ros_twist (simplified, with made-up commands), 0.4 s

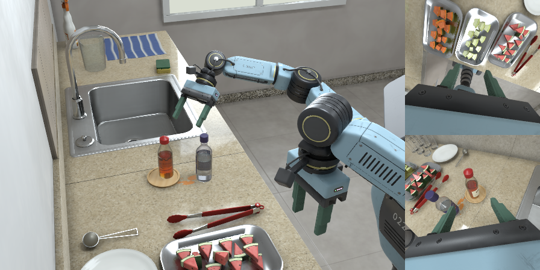R 473 -579 1108, 59 49 -64, 64 -77 0, 80. L 413 73 1269, 0 2 -100, 15 -99 -2, 56. Camera 772 580 1841, -24 -80 -55, -96 29 0

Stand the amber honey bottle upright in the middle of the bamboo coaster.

finished: true
